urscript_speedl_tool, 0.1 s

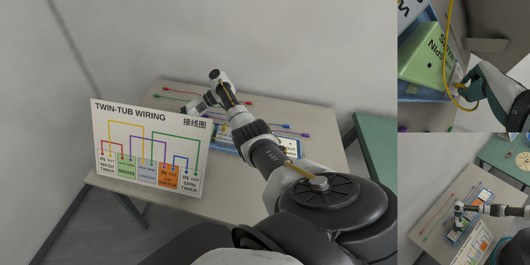R -67 609 593, -64 67 38, -52 -1 -86, 0, tips 16 36 123, 16 57 126, 7 45 63, -10 43 56, -22 42 51. Base. Camera 677, 0 77 64, 100 0 0

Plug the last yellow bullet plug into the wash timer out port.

speedl(in_tool([0.006, 0.001, 0.005, 0.31, 0.00, 0.27]), a=5)
rq_move(254)
set_thumb([0.004, 0.011, -0.005])
set_index([0.005, -0.010, -0.005])
set_middle([0.000, 0.000, 0.000])
set_ring([0.000, 0.000, 0.000])
set_little([0.000, 0.000, 0.000])
set_base([0.000, 0.000, 0.00])
